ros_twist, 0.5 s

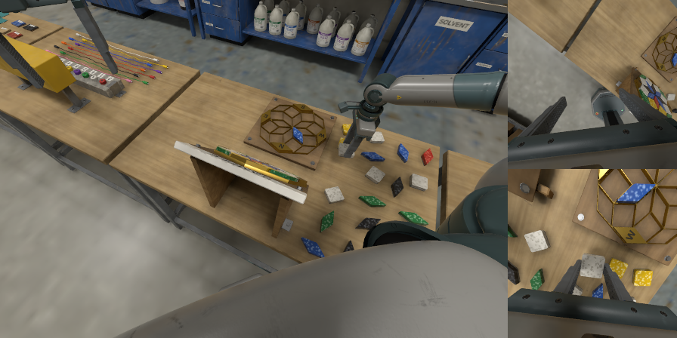R 484 -534 82, 0 0 -100, 86 -51 -1, 53. L 622 173 469, 0 0 -100, 0 -100 0, 128. Base. Head -20 57. Camera 122 -26 734, 51 -19 -84, -34 -94 0

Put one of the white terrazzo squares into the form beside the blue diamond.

right_twist: {linear: {x: 0.168, y: 0.113, z: -0.011}, angular: {x: 0.00, y: 0.00, z: 0.15}}
right_gripper: {position: 0.043}
left_twist: {linear: {x: 0.000, y: 0.000, z: 0.000}, angular: {x: 0.00, y: 0.00, z: 0.00}}
left_gripper: {position: 0.128}
cmd_vel: {linear: {x: 0.000, y: 0.000}, angular: {z: 0.000}}
head: {pan: 0.00, tilt: 0.00}
